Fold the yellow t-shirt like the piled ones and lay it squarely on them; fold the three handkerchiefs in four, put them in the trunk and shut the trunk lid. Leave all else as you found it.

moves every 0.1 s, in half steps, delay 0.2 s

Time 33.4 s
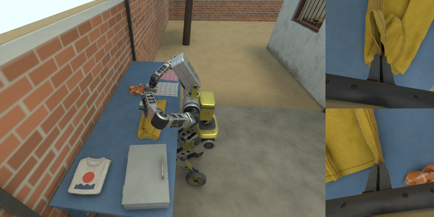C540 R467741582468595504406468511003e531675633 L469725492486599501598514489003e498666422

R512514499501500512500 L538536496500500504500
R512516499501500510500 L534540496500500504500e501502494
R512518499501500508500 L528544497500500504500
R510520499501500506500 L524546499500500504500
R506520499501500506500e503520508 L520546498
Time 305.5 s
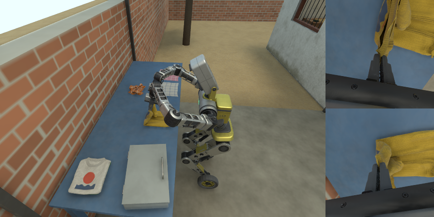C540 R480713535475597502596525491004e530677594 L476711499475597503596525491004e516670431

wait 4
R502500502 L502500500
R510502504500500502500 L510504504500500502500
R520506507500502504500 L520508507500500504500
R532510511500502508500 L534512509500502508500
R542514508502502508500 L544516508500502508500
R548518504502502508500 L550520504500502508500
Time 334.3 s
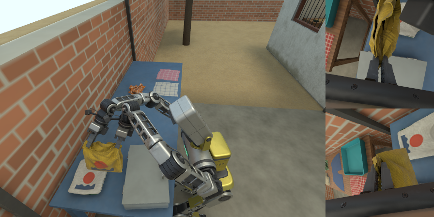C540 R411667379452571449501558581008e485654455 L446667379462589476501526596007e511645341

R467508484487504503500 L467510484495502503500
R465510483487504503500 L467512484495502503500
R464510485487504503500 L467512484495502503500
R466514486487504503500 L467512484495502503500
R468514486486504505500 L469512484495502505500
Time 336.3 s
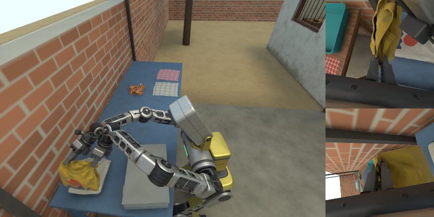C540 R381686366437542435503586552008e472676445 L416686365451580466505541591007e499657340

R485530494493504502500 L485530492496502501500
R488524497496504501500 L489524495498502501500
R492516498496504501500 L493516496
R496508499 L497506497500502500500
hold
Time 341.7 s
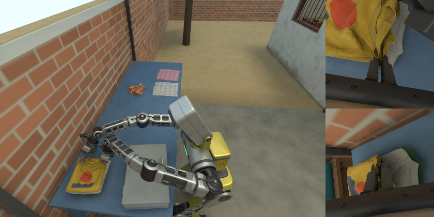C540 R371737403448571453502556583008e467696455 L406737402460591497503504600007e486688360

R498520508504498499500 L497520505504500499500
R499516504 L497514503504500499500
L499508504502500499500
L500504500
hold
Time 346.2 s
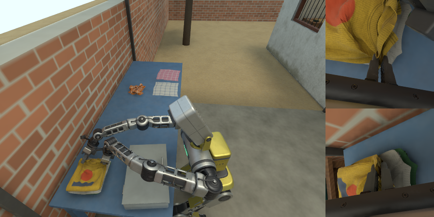C540 R370743405449573455502553585008e467700452 L405743404461592501502500600007e486691362

R500502510 L500502510504500499500
R499502506
hold
R500502500
hold
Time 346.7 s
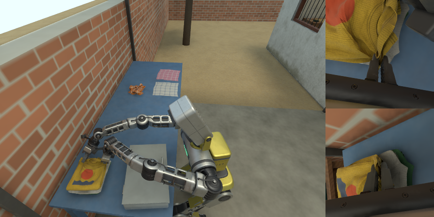C540 R370743407449573455502553585008e467700454 L405743406461592502502498600007e486692364

hold
hold
hold
L500502500
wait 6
R500494508504500499528 L500498508504500501533
R500490516 L500494516508500500500
R501486521504500501500 L501492521513500499500
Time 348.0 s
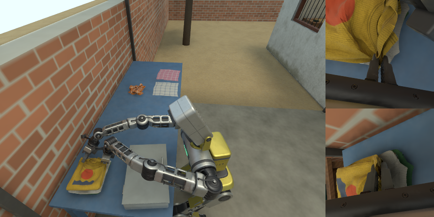C540 R370744407449573455502553585008e467700454 L405744407461592503502498600007e486692364

R501490523506500501500 L501494523513500499500
R500490525508502502500 L501496523514500501500
R500494527508502502500 L502498527514500501500
R501496531508502502500 L501496529515500499500
R503498532508500500500 L500496533515500499500
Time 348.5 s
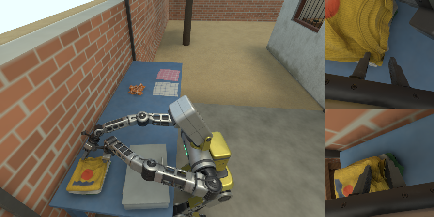C540 R370740413448575460502548588036e467697458 L406742412461591513502487599040e486693363

R503492532510500500500 L503492532515500499500
R502490525510500500500 L502488525513500499500
R503492515 L501490515508500500500
hold
R500500500500500498500 L500500500
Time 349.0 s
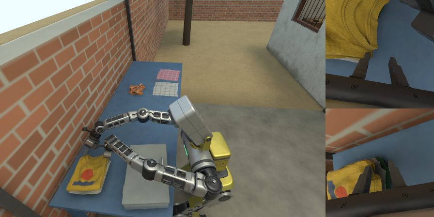C540 R371739421447578466502541591036e468694464 L406740420462589524502475597040e486694365

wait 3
L500500500
hold
hold
R501492502 L501492502
R505478505502500500500 L505480505502500500500
R511460513506500499500 L511462505
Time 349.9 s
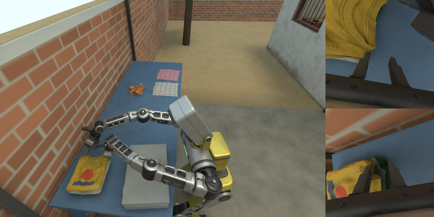C540 R371739421448579466502541591036e468693463 L406740420461589525502474597040e486693365

R520448517509500498500 L518448502502502499500e505462481
R534442523509502496500e521442534 L523440489500504498500
R549440528510504494500 L526438471495506497500
R558442531510506494500 L527442455491508496500
R565450530510506494500 L529448447491508496500
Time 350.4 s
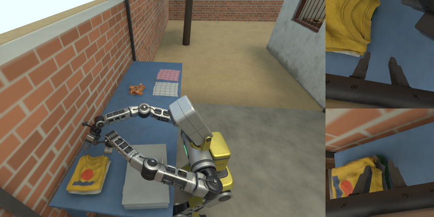C540 R375728425449581471503536593036e470684469 L410729420462589526503473596040e486686360

R569456529510504492500 L531452440491508496500
R571458530508504492500 L534456438491508496500
R573460530509502490500 L537460441491506496500
R574464533511500488500 L543460442489504493500e519462449
R576466533512500486500 L549462444488502491500e523462454
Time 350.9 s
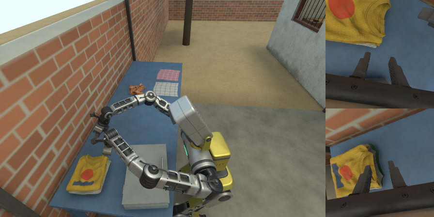C540 R393714433452586481509527596036e480669482 L418715406467592521510481598040e488676346

R578466533512500484500 L553464445490502491500e522468454
R578468533512498484500 L554468445490502491500e522474454
R579470532512498484500 L556470446490500491500e525472457
R581474532513498482500 L560472449490500491500
R580476534513498482500 L560476449490500491500
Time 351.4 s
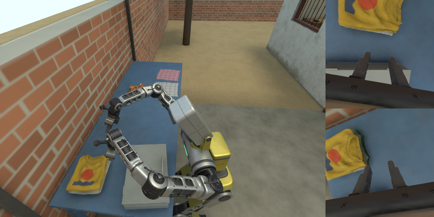C540 R414705442462592490512516598036e491661492 L431705391473595513511490599040e494667332

R577480531512498484500e528500529 L559480453490500491500
R571482530510498486500e524504528 L556484458492500492500
R558488524507498487500 L545488466494502492500
R543492517506498491500 L535494474495500495500
R526496511 L520496484497500497500
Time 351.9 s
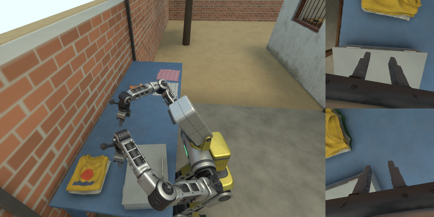C540 R434699451475597500512503599036e499659500 L447699378480598505511498599040e501661320

L508498494
R502500500500500498500
hold
hold
hold
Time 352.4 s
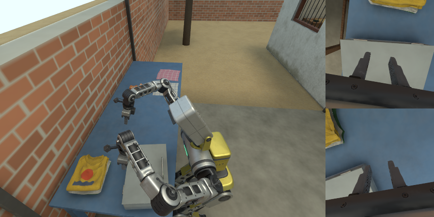C540 R441698453479598502511500599036e502659502 L452698374482598502511500599040e504661316

L500502500
Re500492502 Le500490498
Re499486504 Le499484496
R500502500e497484505 Le497484495
Re496484507 Le495484495
Re496482507 Le496482493
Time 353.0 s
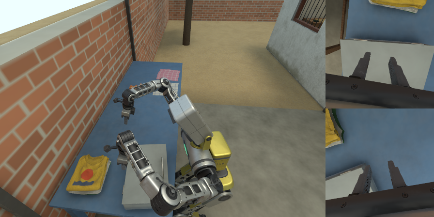C540 R441697453479598502511500599036e502658503 L452698374482598502511500599040e504659316

Re498478508 Le496480493
Re496476507 Le493478494
Re496474507 L500502500e493474494
Re496472507 Le493474494
Re496472507 Le493476494
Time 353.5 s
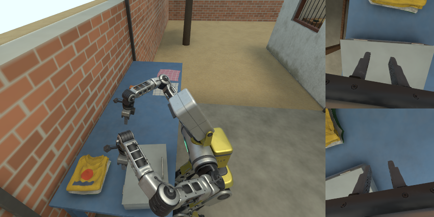C540 R441698453479598502511500599036e501652504 L452698374483598502511500599040e502654314

Re494474507 Le493476494
Re495472505 Le493474494
Re495470505 Le493474496
Re495472505 Le493474496
Re493472504 Le493474496
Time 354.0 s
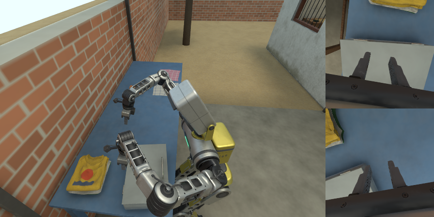C540 R441698453479598502511500599036e500645506 L452698374483598502511500599040e501647312

Re493470502 L500500500e492474498
Re493470502 Le492474498
R500500500e493474502 Le494478499
Re494478501 Le494480499
Re496482501 Le496484501
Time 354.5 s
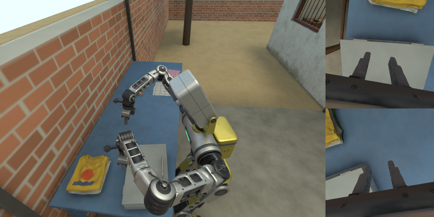C540 R441698453479598502511500599036e498637507 L452698374483598502511500599040e499640311

R500498500e498486500 L500498500e496488501
Re498490500 Le498492501
L500498500
hold
hold
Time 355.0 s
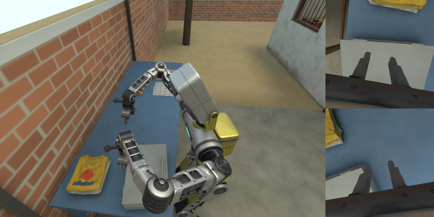C540 R441698453479598502511500599036e497632507 L452698374483598502511500599040e498636311

hold
L508500502498506500496
L516504504498512500500
L525508508499520498500
L533510510497528497500
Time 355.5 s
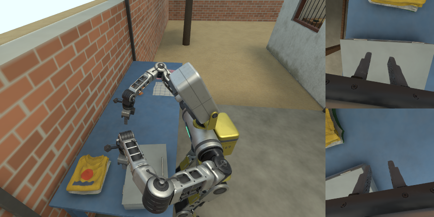C540 R441698453479598502511500599036e497632507 L453698374483598502514500599036e498636311

L538512511497532497500
L540514512497534497500
L543514510497536495500
L543514510497536495500e498502500
L544514513497536495500e498498500
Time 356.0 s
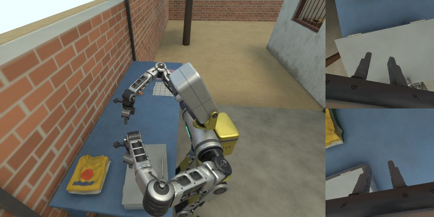C540 R441698453479598502511500599036e497632507 L462702377486599504541502591036e498637309

L544516513497536497500
L544516513497536497500
L542514512495536495500
L543514510495536495500
L543514510497536497500
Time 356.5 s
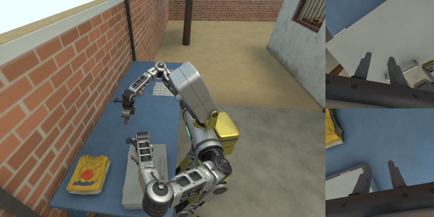C540 R441698453479598502511500599036e497632507 L474706380491599504569503572036e498638309

L542514512497536497500
L544514513497536495500
L543514510497536495500
L543514510497536497500e492500515
L542514512497536497500e491498518
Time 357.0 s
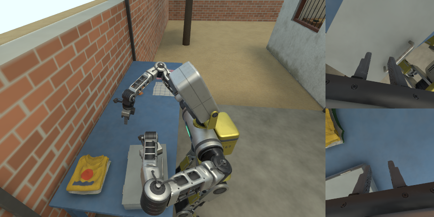C540 R441698453479598502511500599036e497632507 L486709383496600503589502545036e496640311

L542514512497534497500
L539514509497532495500
L535512509497530497500
L527508507497522497500
L519506505499516498500
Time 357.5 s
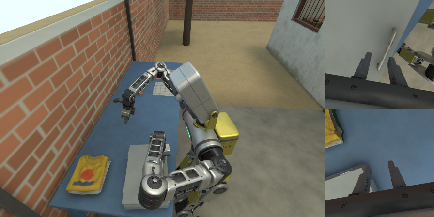C540 R441698453479598502511500599036e497632507 L497713386499600501599501514036e493641315

L510504502
hold
L500500500500500500500
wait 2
L500506500
L500516500
L500526500
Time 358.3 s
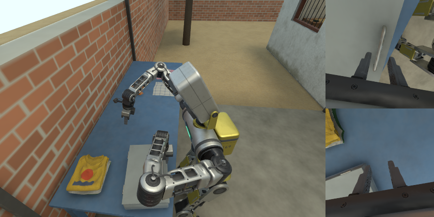C540 R441697453479598502511500599036e497632507 L501714387500600500600500504036e492642318

L500530500
L498534500
L498534500
L500528500
L500518500
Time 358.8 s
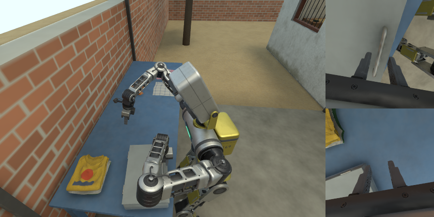C540 R441697453479598502511500599036e497632507 L500721387500600500600500504036e490646319

L500510500
hold
hold
hold
L500498500500500500464
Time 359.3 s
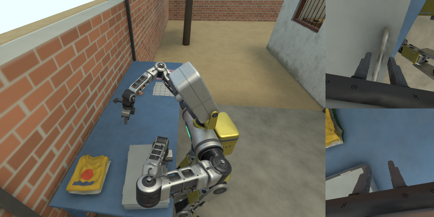C540 R441697453479598502511500599036e497632507 L500726387500600500600500504036e490649319

hold
L500500500
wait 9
L500496500
L500492500
L498486500
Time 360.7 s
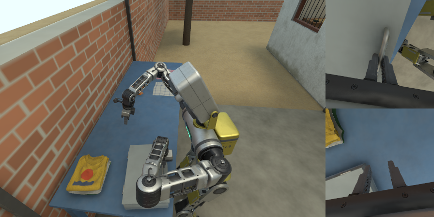C540 R441698453479598502511500599036e497632507 L500726387500600500600500504010e490648319

L498480500
L494472501e507478498
L492466500
L490460500
L487458501
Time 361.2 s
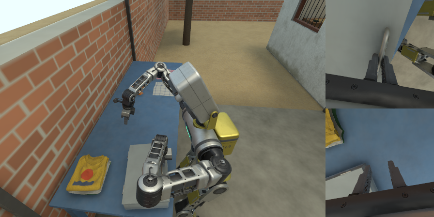C540 R441698453480598502511500599036e497632507 L499721387501600500600499504010e490646319

L484456500
L482456500
L480458499
L480462499
L482466500
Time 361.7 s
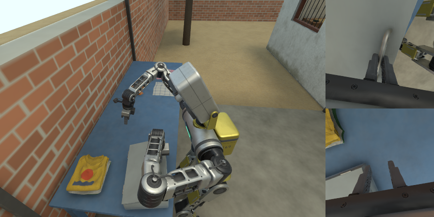C540 R441697453479598502511500599036e497632507 L495710387501600500600499504010e493641317

L484472500
L490484500
hold
L500498502
hold
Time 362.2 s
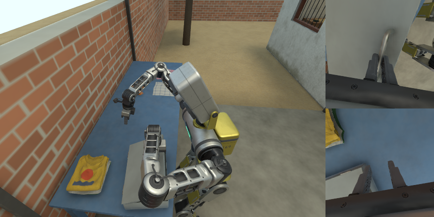C540 R441697453479598502511500599036e497632507 L491703387501600500600499504010e494638315

L498496501
R504500501 L494490501
R510500502e502510509 L487482501
R516500504500500498500e503516513 L477472501
R519502505499500496500e505516514 L469464501
R521502505e507514512 L461458499
R524500504499500498500e509514513 L455458499
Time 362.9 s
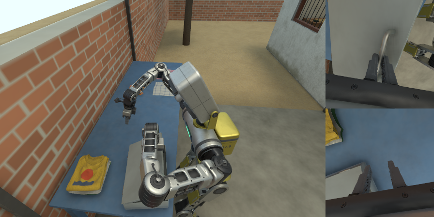C540 R443697454480598502511500599036e497634509 L488699387501600500600499504010e495637315

R526500504501500496500e507516512 L451460500
R524500504501500496500e505516512 L449462500
R523502506499500496500e509510513 L445466499
R523502506499500496500e512506511 L443470498
R526500504499500496500 L440474500
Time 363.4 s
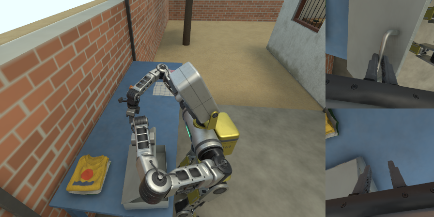C540 R450697455483599502511500599036e499638512 L476688386501600500600499503010e495634317

R524500504 L440478500e495494521
R524500504499500496500 L438482499e492494523
R523500506 L438484499e490498524
R523500506501500496500 L436488499e489502528
R525500506501500496500 L436492499e489504530
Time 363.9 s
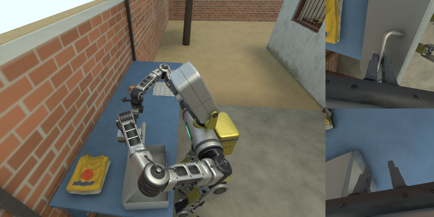C540 R456697456487599501511500599036e503639515 L461681385501600500600499503010e494633321

R526500504499500496500 L436496499e488506532
R524500504 L438500499
R521502505499500496500 L442504500
R519500505 L449506500
R516500502 L459506500
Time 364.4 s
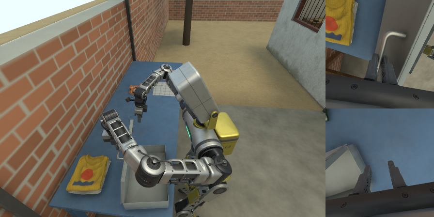C540 R463697457489599501511500599036e506641518 L445679385501600500600499503010e491634329

R512500503500500498500 L471506499
L485504501
R502500500 L494502501
hold
hold
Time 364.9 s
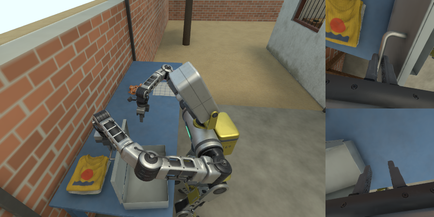C540 R466697458491600501511500599036e507642519 L437680385500600500600500503010e489637336

L494502501
L485504501
L479506501499498498500
L477506501
L477506501500498498500
L479506501500498498500
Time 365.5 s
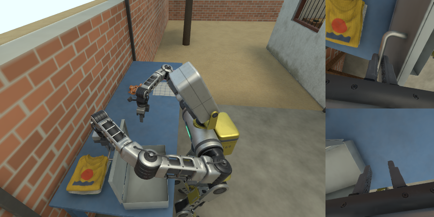C540 R466697458491600501511500599036e507642519 L434680384501600500600499503010e488638339

L485506501
L489504502
L496502501500498500500
hold
hold
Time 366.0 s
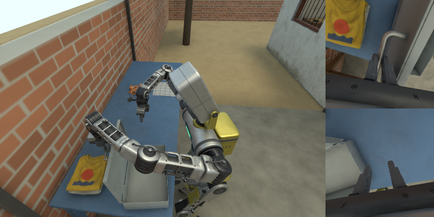C540 R466697458491600501511500599036e507642519 L430682384503600500600497504010e487640345

L500502502500500500514
hold
hold
hold
hold
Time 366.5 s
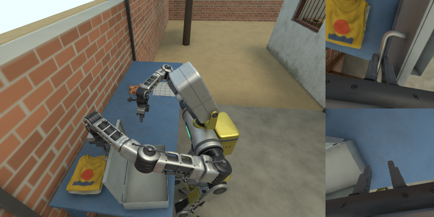C540 R466697458491600501511500599036e507642519 L429682384503600500600497503010e487640345

hold
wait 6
L496500499
L492498498
L492498500
L492498500
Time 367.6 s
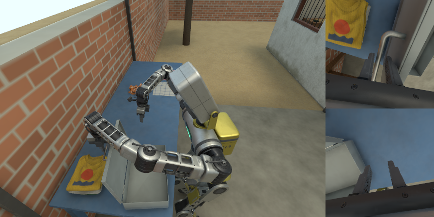C540 R466697458491600501511500599036e507642519 L429682384503600500600497504024e487640345

hold
L498500500
hold
hold
L500498500
L498496500
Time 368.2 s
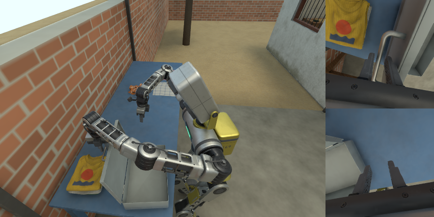C540 R466697458491600501511500599036e507642519 L427682384503600500600497504024e486641348

L498492500500500502500
L498488501499500504500
L498482500499500506500
L498478500501500506500
L498478500500500508500
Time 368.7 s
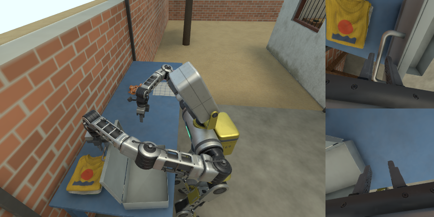C540 R466697458491600501511500599036e507642519 L427680384501600499600499504024e487640349

L496478501500500508500
L496482501500500508500
L496488499500500510500e506484485
L494492499500500510500e506484485
L490496500500500510500
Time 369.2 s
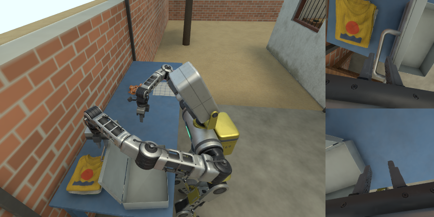C540 R466698458491600501511500599036e507642519 L426674384494600499600506504024e488637347

L484500500499500512500
L480502499501500515500
L478502499500500516500
L478504499500500516500
L477504501499500514500
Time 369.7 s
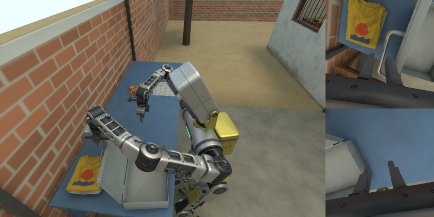C540 R466697458491600501511500599036e507642519 L422674384482598499598518504024e489634343

L478506499499500512500
L478506499499500512500
L478506499501500513500
L482506500499500512500
L484508500500500510500
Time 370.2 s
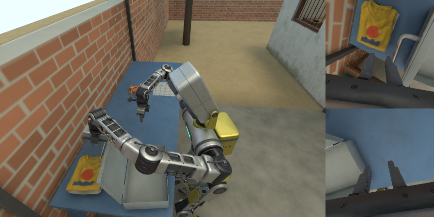C540 R466697458491600501511500599036e507642519 L416675384469595498595531503024e489635341

L486506499501500506500
L490504500501500504500
hold
L498500500
hold
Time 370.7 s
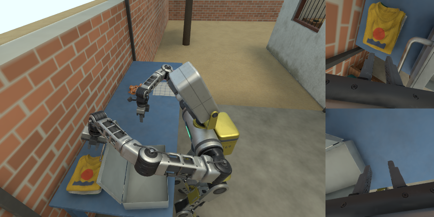C540 R466697458491600501511500599036e507642519 L412677384463593498593537503024e488636340

hold
R501502496500494500500 L502486500500500502500
R502504490500488500500 L506472501499500504500
R504504484500480500500 L512458501499500506500
R503506480500474498500 L520454501501500506500e518466484
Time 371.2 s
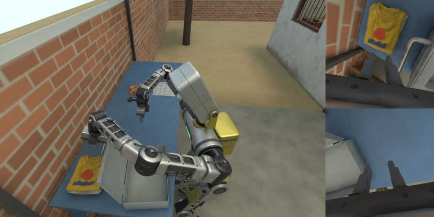C540 R466698457491600501508500600036e507642519 L412675384462592498592538503024e488636340

R504508476502468499500 L541460500501500506500
R504508474502464499500 L564474501
R504508474500464498500 L574486501
R504508474500464498500 L573492503
R504508474500464498500e483488484 L575498504499500496500
